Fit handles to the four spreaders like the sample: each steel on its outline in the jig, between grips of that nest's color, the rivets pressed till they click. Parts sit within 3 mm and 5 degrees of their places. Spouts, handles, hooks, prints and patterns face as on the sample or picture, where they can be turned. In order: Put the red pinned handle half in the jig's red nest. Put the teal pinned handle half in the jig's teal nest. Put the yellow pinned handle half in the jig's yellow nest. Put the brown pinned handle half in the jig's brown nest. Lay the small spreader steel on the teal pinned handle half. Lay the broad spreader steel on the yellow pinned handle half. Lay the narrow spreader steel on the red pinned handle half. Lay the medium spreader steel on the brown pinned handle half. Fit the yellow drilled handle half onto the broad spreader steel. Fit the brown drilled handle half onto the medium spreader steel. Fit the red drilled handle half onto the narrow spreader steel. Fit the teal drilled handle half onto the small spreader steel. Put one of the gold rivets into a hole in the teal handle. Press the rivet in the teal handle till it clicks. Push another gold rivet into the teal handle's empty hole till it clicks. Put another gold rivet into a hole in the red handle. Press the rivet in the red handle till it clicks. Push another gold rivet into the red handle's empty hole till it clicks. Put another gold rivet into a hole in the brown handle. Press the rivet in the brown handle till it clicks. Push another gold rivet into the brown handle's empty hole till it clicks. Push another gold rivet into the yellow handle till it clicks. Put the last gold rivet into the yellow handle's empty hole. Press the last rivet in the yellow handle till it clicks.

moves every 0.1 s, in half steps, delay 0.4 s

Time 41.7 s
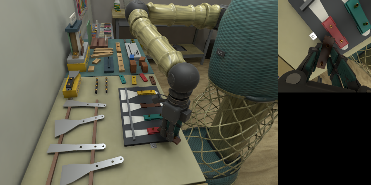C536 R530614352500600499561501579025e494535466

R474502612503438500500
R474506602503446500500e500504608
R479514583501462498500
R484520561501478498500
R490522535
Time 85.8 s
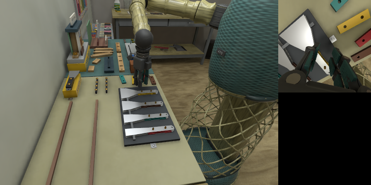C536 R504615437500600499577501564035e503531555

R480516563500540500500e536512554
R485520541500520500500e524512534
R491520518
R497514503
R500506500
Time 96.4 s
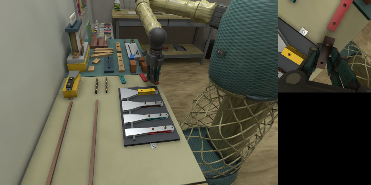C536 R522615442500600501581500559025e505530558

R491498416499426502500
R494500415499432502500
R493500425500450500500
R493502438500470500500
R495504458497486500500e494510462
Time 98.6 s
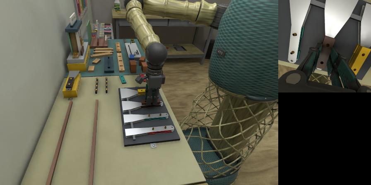C536 R518619399500600500483500599025e491531514

R500500500
hold
hold
hold
hold
hold
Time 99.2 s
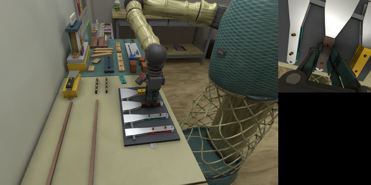C536 R518620399500600500483500599025e491532513

R500500500500500500510
R500500500502500501507
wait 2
R503498500
R500488503
R499476507500502500504
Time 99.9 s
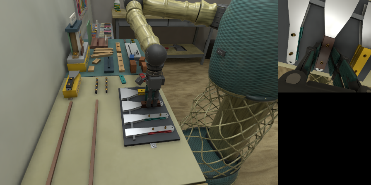C536 R517620399500600500483500599036e491532513

R497472536500512500500
R492478573500528500500
R489488599498550499500e522496607
R489496609498568499500e529504621
R488500611500576500500e536504618
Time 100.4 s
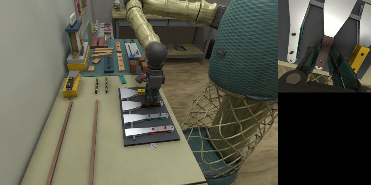C536 R517618400500600500484500599032e491530514

R488500611500580500500e543502619
R488500611501580498500e548502616
R488500611501580498500e555504614
R488500611502580501500e563508613
R490502608502576501500e567512605
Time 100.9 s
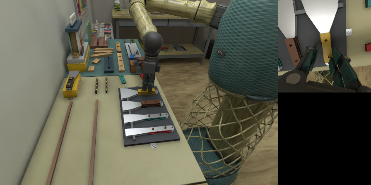C536 R514615426500600499533501594036e498528542

R490508595501560498500e562514589
R490516576501538498500e553512571
R495522547501518498500e533514539
R498520522502506501500e513510516
R499514504e502506504
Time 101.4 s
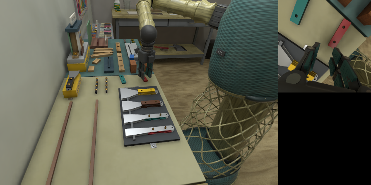C536 R511615459499600499591501541036e518531579

R500508500
hold
hold
hold
R502514501500496500497
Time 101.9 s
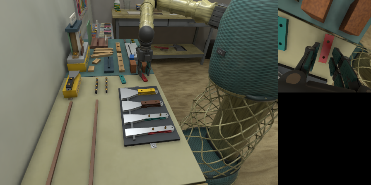C536 R510620468500600500596500529036e523534585

R502526507500494500500
R502528507
R502522501500498500500
R501512498
R501502498500500500484
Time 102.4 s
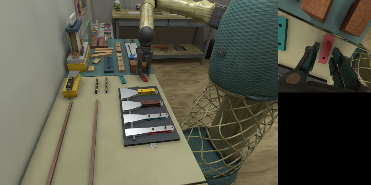C536 R510621468499600500595501530034e523534585

hold
hold
R500500500
R500496500
R501482498
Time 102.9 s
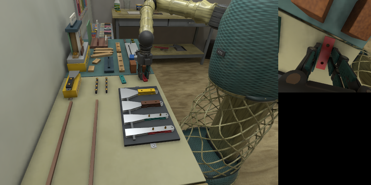C536 R510626469500600500595500532025e523536585

R501466493500498500500
R503456471500496500500
R507454444501490498500e462480451
R513468410501474498500e439484420
R515486386500460500500e424486390
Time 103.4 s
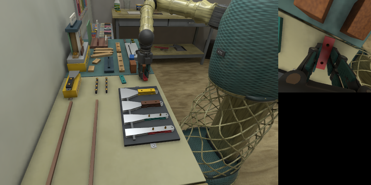C536 R510623469500600500595501532025e523535585

R515496376500452500500e424490372
R516498374500448500500e431492372
R516500374499446502500e440498370
R515498373497446500500e450498370
R516500374498446499500e459500369
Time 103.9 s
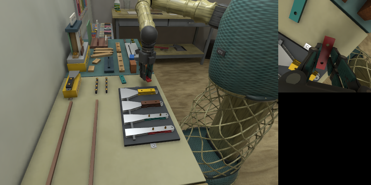C536 R513615444500600501582500557025e506529561

R516500374500446500500e466502367
R516500374499446502500e474504369
R516500374499446502500e482508373
R515500376497446500500
R515500376498446499500
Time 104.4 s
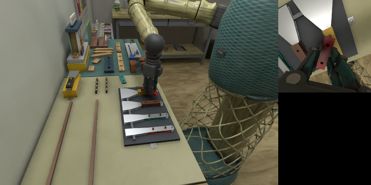C536 R518615410500600501544499590025e493529524

R514500383499452502500
R512500392499462502500e507510395
R510500411497476500500e509516415
R507502431497488500500
R504504457499494502500
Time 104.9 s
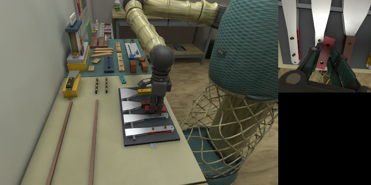C536 R522615379501600501499499600025e491530496

R502506476
R500506490
R498504499
hold
hold
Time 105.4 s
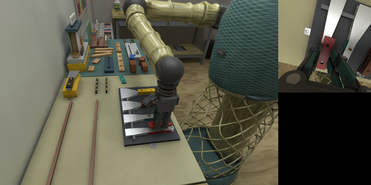C536 R524616359500600501482499598025e493532473

hold
R500502500
R500504500
R502508501
R502510501
R500510500
R500510500
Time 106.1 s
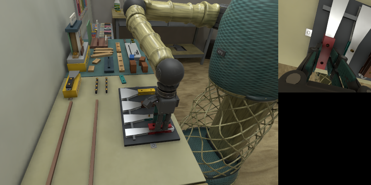C536 R524617359500600500483500598025e493533473

R500510500
R500510500
R501508498
R500500500
hold
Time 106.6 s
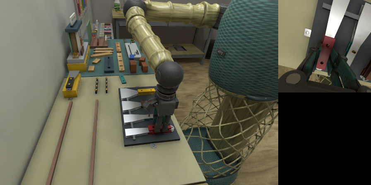C536 R524620359500600500483500598025e493534472

hold
hold
hold
hold
R501500498500500500510
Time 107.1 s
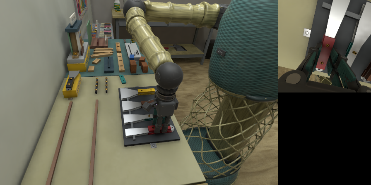C536 R524620359500600500483500598025e493534472

R501500498500502500507
hold
R500500500500500500500
R500494503
R499482504
R493474515500502500504
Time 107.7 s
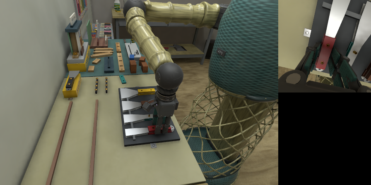C536 R524620359500600500484500599032e493534472

R481476543500506500500
R465482575500514500500
R455490600500530500500
R449496611500544500500e492494622
R448498612500552500500e498498624
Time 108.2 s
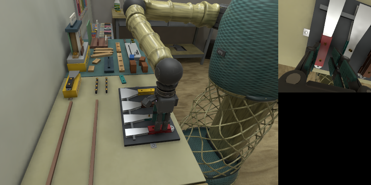C536 R522616364500600500485500599036e492531477

R447500614500556500500e505498622
R448498615501556498500e511496624
R450500614501554498500e517496616
R448500612500554500500e524494614
R448500612500554500500e529498613
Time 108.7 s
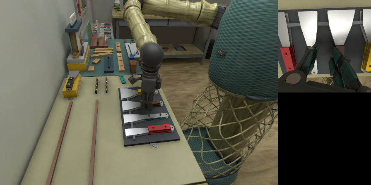C536 R510615390499600500520501598036e491529503

R450498614500554500500e533502612
R448500615503556500500e537502604
R447500614503556500500e542502604
R451502609500552500500
R453500603500544500500
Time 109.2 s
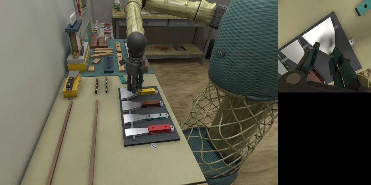C536 R496615421500600499567501575036e496528536

R460504591502534501500
R468512572502520501500
R475518550501508498500e521516535
R486520527
R495516509502500501500
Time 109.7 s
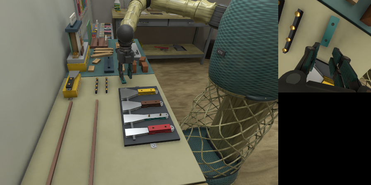C536 R481615454500600499594500533036e510529568

R500508500
R501502498
hold
hold
R500514500500500500497
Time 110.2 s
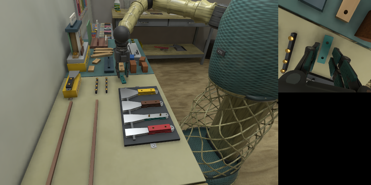C536 R477619461500600500596500529036e513532573

R501528498
R501530498
R500522500
R500512500
R501504498500500500484
